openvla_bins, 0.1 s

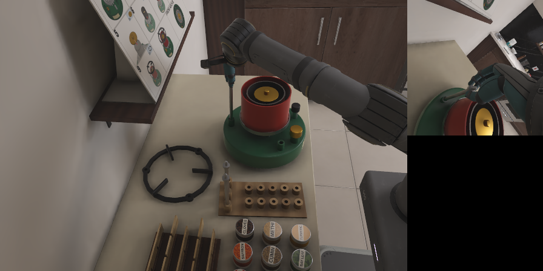R 75 -151 903, 9 70 71, -3 -71 70, 11, tips 13 26 104, 20 50 105, 5 50 105. Base. Camera 775, -9 -69 -71

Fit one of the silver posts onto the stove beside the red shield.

128 130 130 128 128 128 0 128 128 128 128 128 128 128 128 128 128 128 128
